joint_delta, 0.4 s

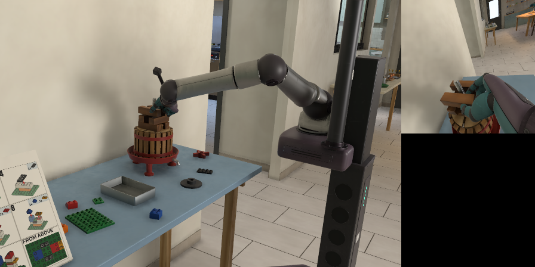R joints -77 66 -61 72 -10 58 158, 620 285 258, 79 -4 -61, -5 -100 1, 12, tips 15 29 124, 15 67 125, 6 45 63, -10 43 56, -22 42 51. Torso joints 675. Base. Camera -402 1540 620, 52 -81 -27, -83 -55 5

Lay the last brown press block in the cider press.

R500505501502501496504488t501513496i502487496m500500500r500500500l500500500 B500500500
